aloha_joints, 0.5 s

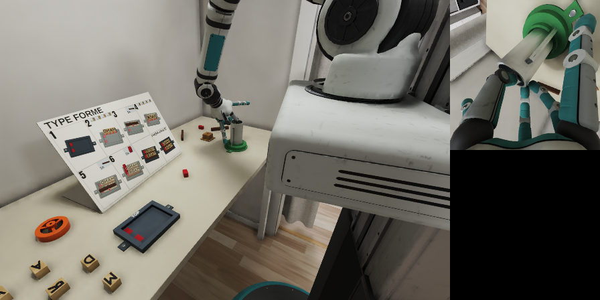R joints 39 58 95 -75 43 49, 414 -491 975, -27 -62 -74, 92 -39 -1, 13, tips 0 -15 146, 106 -34 135, 9 12 146, -8 11 147, -110 -36 132. Torso joints 881. Base. Camera 149 403 1316, 28 -84 -47, -95 -32 2
[0.672, 1.007, 1.663, -1.302, 0.742, 0.855, 0.08, 0.000, -0.015, 0.146, 0.106, -0.034, 0.135, 0.009, 0.012, 0.146, -0.008, 0.011, 0.147, -0.110, -0.036, 0.132, 0.881, 0.000, 0.000, 0.000]

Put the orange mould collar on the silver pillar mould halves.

[0.668, 0.936, 1.702, -1.267, 0.754, 0.817, 0.11, 0.000, -0.019, 0.146, 0.113, -0.036, 0.129, 0.011, 0.015, 0.146, -0.011, 0.015, 0.147, -0.113, -0.036, 0.129, 0.881, 0.000, 0.000, 0.000]
